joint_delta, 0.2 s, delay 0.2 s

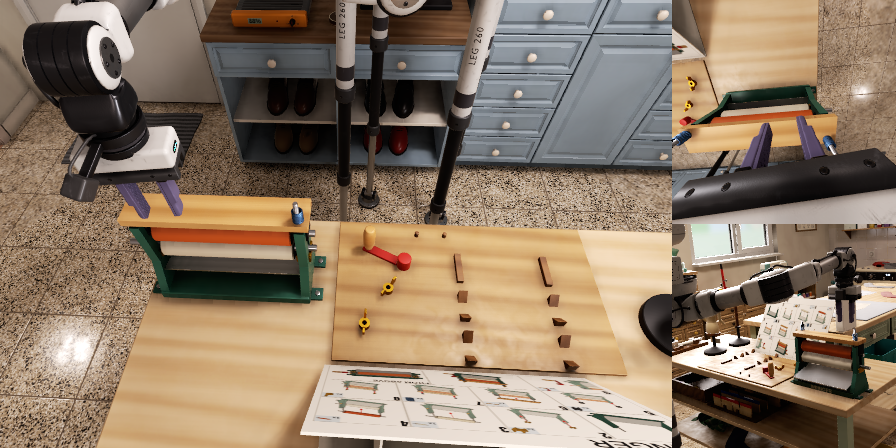R joints 59 101 -84 83 100 -97 -2, 790 -162 261, 0 0 -100, 45 -89 0, 35. Torso joints 662. Base. Camera 1031 213 707, -55 -25 -80, -38 92 -2

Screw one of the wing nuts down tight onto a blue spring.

R409469492513471511192500 B500500500
